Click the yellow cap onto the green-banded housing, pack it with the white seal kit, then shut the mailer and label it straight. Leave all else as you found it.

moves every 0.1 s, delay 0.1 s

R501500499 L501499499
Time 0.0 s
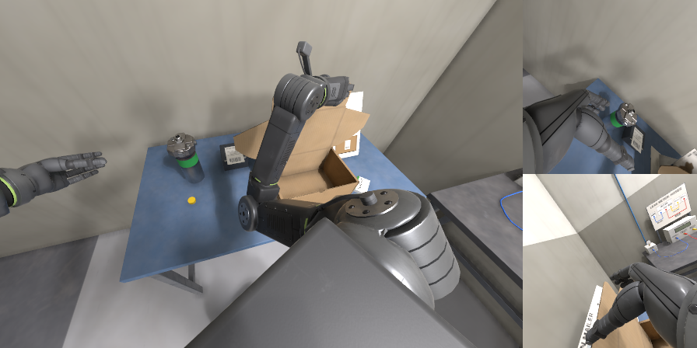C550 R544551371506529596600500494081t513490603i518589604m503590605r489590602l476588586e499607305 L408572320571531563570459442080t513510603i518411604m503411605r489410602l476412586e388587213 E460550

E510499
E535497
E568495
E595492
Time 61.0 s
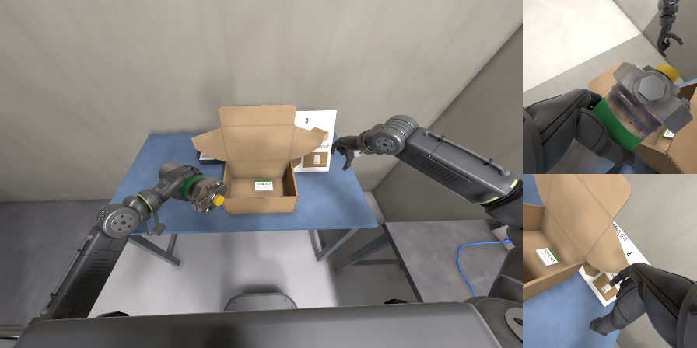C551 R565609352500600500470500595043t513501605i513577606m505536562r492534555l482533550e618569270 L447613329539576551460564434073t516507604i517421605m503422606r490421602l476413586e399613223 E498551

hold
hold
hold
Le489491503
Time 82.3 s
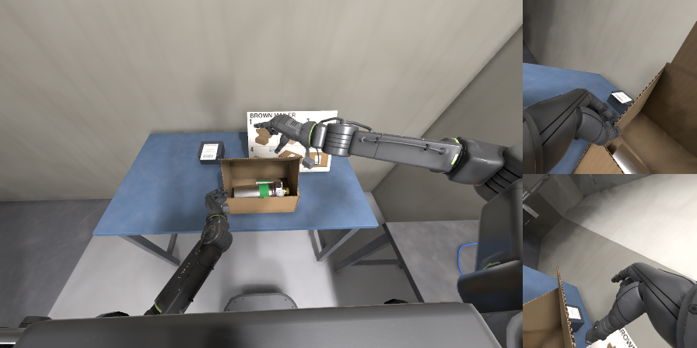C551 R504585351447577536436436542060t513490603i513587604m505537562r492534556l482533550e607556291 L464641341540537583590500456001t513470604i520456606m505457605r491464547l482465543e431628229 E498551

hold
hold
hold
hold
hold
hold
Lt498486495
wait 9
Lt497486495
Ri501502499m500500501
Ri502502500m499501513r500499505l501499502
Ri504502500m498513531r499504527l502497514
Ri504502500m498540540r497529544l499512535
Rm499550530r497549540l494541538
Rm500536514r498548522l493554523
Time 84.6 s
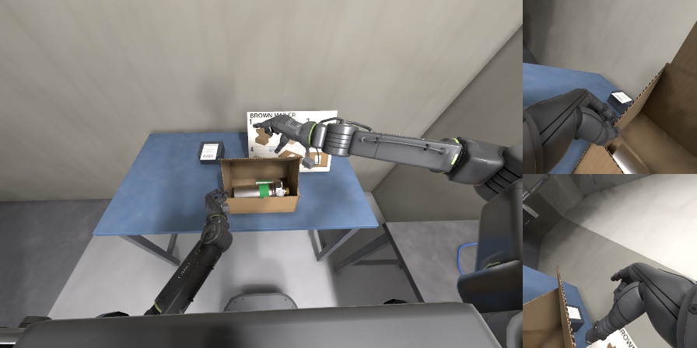C551 R504585351447577536436436542066t513490603i516589604m504547592r491536581l484530565e607556291 L464641341540537583590500456001t513470604i520456606m505457605r491464547l482465543e431628229 E498551

Rm500519501r500532504l494542504
Rm500509499r501516499l499520495
Rm500506499l500508496
R501508492l501505497
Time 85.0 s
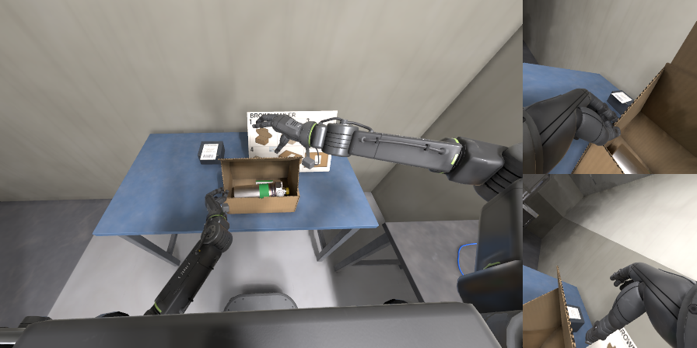C551 R504585351447577536436436542081t513490603i517589604m503586606r489586603l476583588e607556291 L464641341540537583590500456001t513470604i520456606m505457605r491464547l482465543e431628229 E498551

R502520483
R502530478l500502499
R501532478l500500501
R501534482l500500501
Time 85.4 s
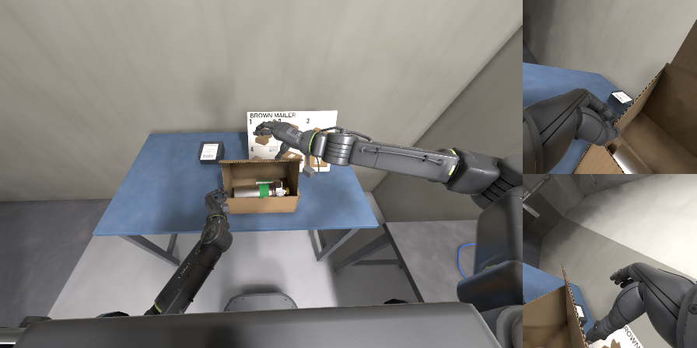C551 R504591347447577536436436542081t511492604i517589604m503589605r490590602l477588586e609562288 L464641341540538583590500456001t512470604i520456606m505457605r491464547l482465543e431628229 E498551

R500535487t503495499 Li496513494
R500537494t504493498l500501500
R500537500t504492498
R500535507t504492497 Li502511496
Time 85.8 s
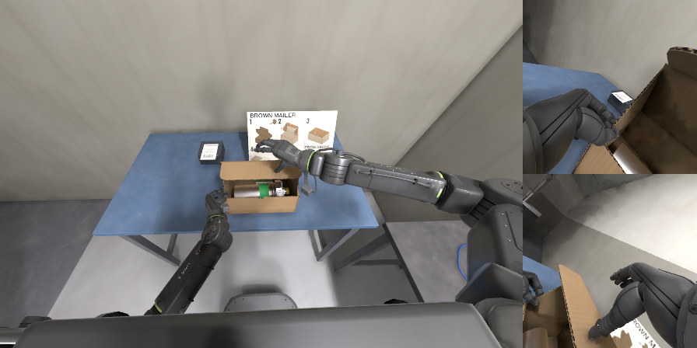C551 R504602342447577536436436542081t510494604i517589604m503589605r490590602l477586587e609573284 L464641341540538583590500456001t509470604i515456606m505457605r491464547l482465543e431628229 E498551

R499533513t504491497 Lt503487496i503511496
R499527516500500501500 Lt501494498i501506498m500501500
R500518516 L500499498t498501500i497501499m499500500
R500511513500498500500 L500499498t497502500i495500499m500499500
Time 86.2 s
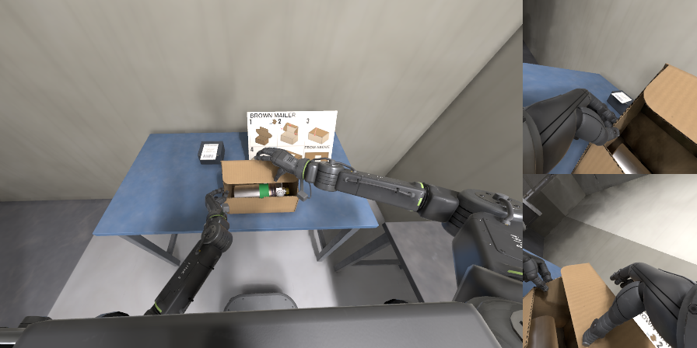C551 R504613346447577535436436542081t517486602i517589604m503589605r490590602l476588586e606580285 L464641341540537584590500456002t511470604i518455606m505456605r491464547l482465543e431628229 E498551

R500507509501497500500t497500500 L500499496t498502500i497499500m500498500
R499506505501495500500t495501500 L496496489t499502500i499499500m500497500e491497494
R499507502500495500500t494502501 L489492480t500504500i499495500m500494500r500501501l500501501
R498510498500494499500t494502501 L482488473t502509500i500489500m500488500r500500503l500500502
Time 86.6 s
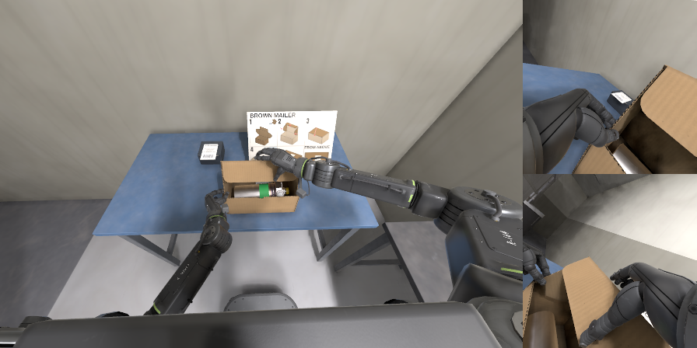C551 R504617350446577534435436540081t518485602i517589604m503589605r490590602l476588586e603580287 L464640340541537583590500456006t508473604i513453606m505455605r491464547l482465543e430627228 E498551

R498514495499493498500t494502501 L477486471t503511500i503486500m501486500r500502505l500502504
R497519492499493497500t493503500 L470482473t503507500i503490499r500501503l500501502
R497522491498493495500t492503500 L461479476t503502500i504494499r501502504l501501504e461480477
R496525491497494492500t492503500i501498501 L452475479l501501503e453474479
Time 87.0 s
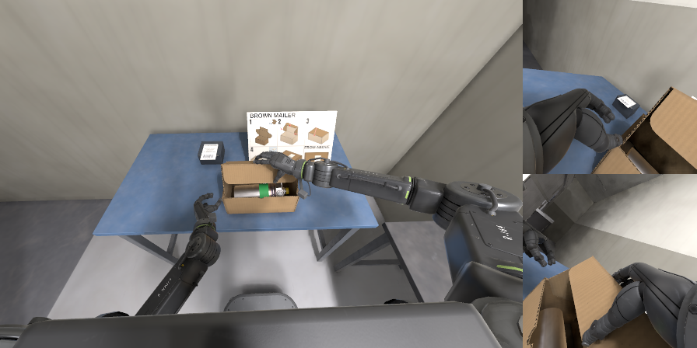C551 R503621349445578529431438536081t516487602i517591604m503589605r490590602l476588586e602579289 L456636330541538583590500456029t511483604i516442606m505441605r491465551l481466546e422624219 E498551

R494527493495496487500t493504501 L446473481i503499500r500501503l501501503e449467480
R493528494493498484500i502495502 L457478486e461472485
R493527495492500483500 L475487493r500500502l500500501
R495522495494504485500t494504500i502493502
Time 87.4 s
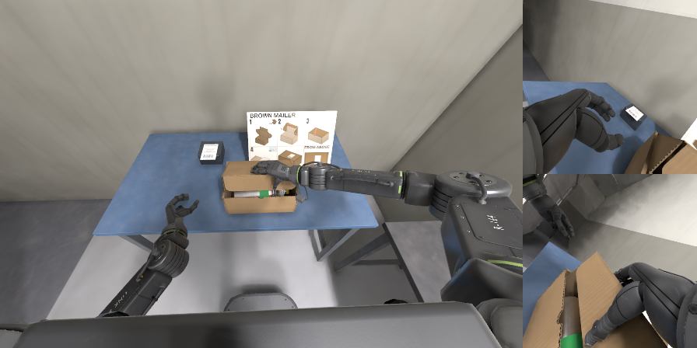C551 R502631346453586521422449536081t513488603i517593603m503589605r490590602l476588585e599574295 L439627324541538583590500455030t513482604i519440605m505440605r492467554l482468549e405613212 E498551

R496516494495508489500t494505500i501493502
R496510493497512492500i500493502
R496507493498514495500t495505501i499493503e497510499
R496506494499515497500e498515496
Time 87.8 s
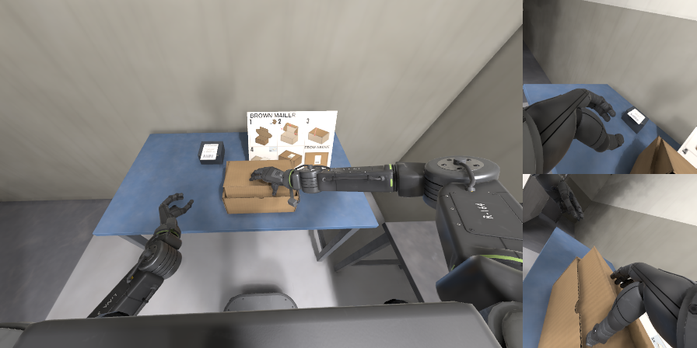C551 R501637343467593518419462546081t511489602i519590603m503590605r490590602l476588585e595571299 L437626323541537583590500456030t513482604i520440605m505440605r492467555l482467550e403612212 E498551

R496507494499515498500t498503501
R497509494499512498500t501501501
R498512494500509498500t504498500
R499516495500506499500t505497500i499498500
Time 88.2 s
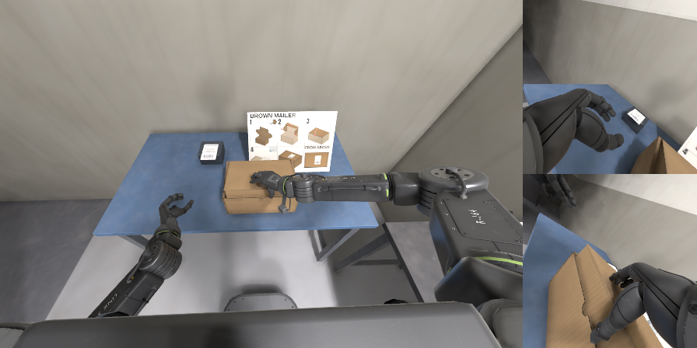C551 R500640342473594522428465560081t508493603i519587605m503590605r490590602l476588585e594577297 L437626323541537583590500456030t513482604i520440605m505440605r492467555l482467550e404612212 E498551

R500518495i499499500
R500519496500503500500
R500519496i498500500
R500515497500502500500
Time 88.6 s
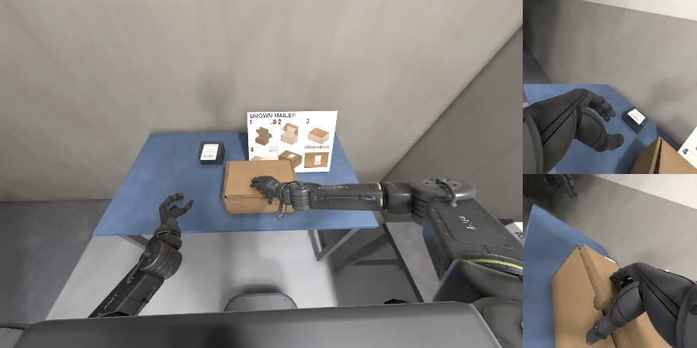C551 R499645340475594523431465563081t512490603i518587605m503590605r490590602l476588585e593583295 L437626323541537583590500456030t513482604i520440605m505440605r492467555l482467550e404612212 E498551

hold
R501493498499501499500
R503477497i500498500
R511467501497500497500i500499500
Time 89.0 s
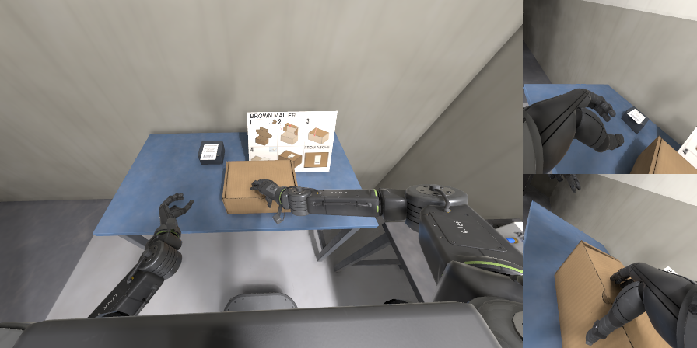C551 R499649340475594524432466565081t512490603i517588605m503590605r490590602l476588585e592586293 L437626323541537583590500456030t513482604i520440605m505440605r492467555l482467550e404612212 E498551

R520466507495500494500i501502500e512452513
R529468513492499492500
R533470517491500490500i501502500
R535471519490500490500
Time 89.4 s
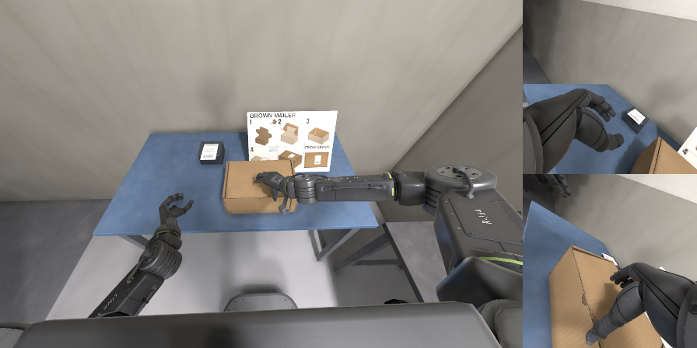C551 R505638341481596519430473566081t512490603i517588604m503590605r490590602l476588585e596572297 L437626323541537583590500456030t513482604i520440605m505440605r492467555l482467550e403612211 E498551

R536471519490500489500
R528476515492500492500
hold
hold
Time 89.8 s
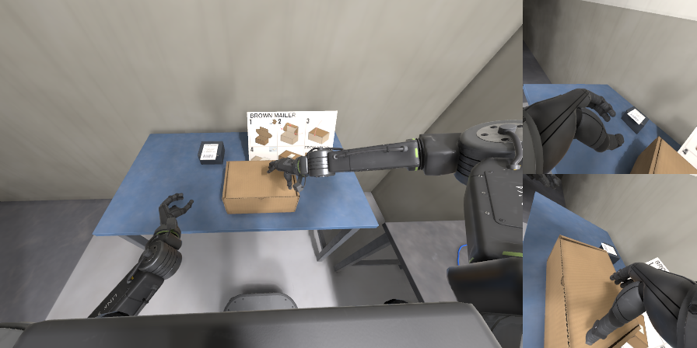C551 R518628347492599508428489568081t512490603i518589604m503590605r490590602l476588585e597550299 L437626323541537583590500456030t513482604i520440605m505440605r492467555l482467550e403612211 E498551

hold
hold
hold
B505500500
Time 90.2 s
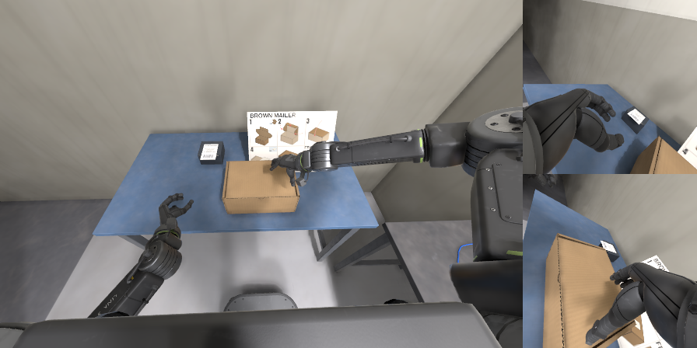C551 R519627348493600506428491569081t512490603i518589604m503590605r490590602l476588585e596547300 L437626323541537583590500456030t513482604i520440605m505440605r492467555l482467550e403612211 E498551

B516500500
B529500500
L500501504 B540501500
B547501499
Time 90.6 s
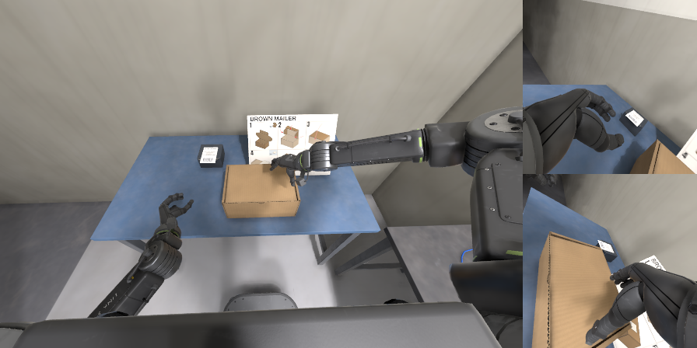C551 R519627349494600507428491568081t512490603i518589604m503590605r490590602l476588585e596547300 L437626324541537583590501456030t513482604i520440605m505440605r492467555l482467550e403612212 E498551

B549500499
B546500500
B538500500
R501497495 B527500500
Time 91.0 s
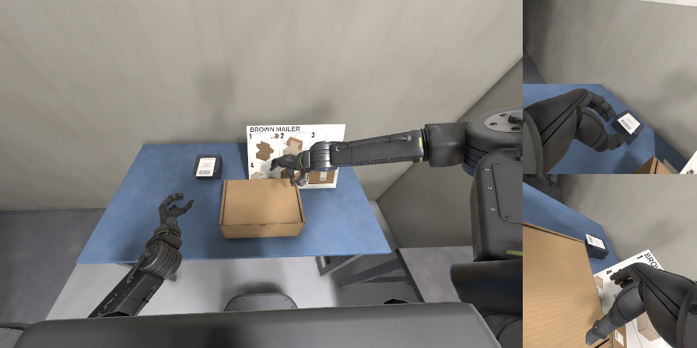C551 R519627348494600506428491569081t512490603i518589604m503590605r490590602l476588585e596547296 L437626322541538583590500456030t513482604i520440605m505440605r492467555l482467550e404612208 E498551

B513500500
hold
hold
hold
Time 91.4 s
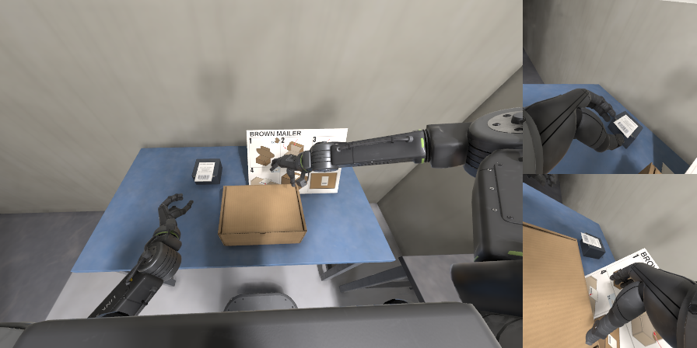C551 R519627347494600506428491569081t512490603i518589604m503590605r490590602l476588585e597547299 L437626322541537583590500456030t513482604i520440605m505440605r492467555l482467550e403612210 E498551

hold
hold
hold
hold
